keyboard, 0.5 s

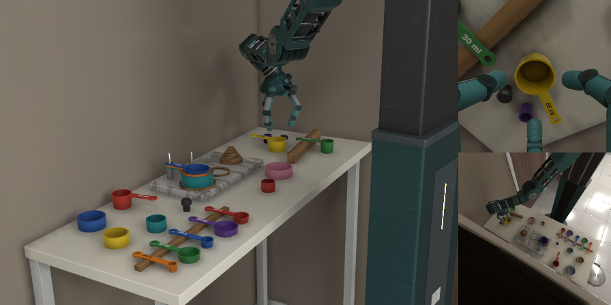R 131 502 1800, 0 100 0, -100 0 5, 67, tips 0 -42 152, 36 21 152, -36 21 152. Base. Camera 590, -1 31 95, 100 3 0

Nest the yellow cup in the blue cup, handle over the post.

> f8 q40 x1
